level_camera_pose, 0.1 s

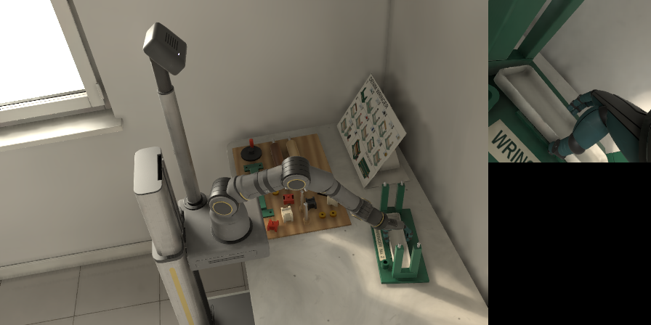R 381 1507 1171, 15 99 -7, 99 -15 -2, 58, tips 13 3 104, 18 74 105, 4 74 106. Base. Camera 2283, -8 67 73, 99 12 0
R595877543515599493599485498058t500500500i500500500m500500500 B500500500

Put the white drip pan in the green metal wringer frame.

R595875543516599493599484498070t500491500i500508500m500508499
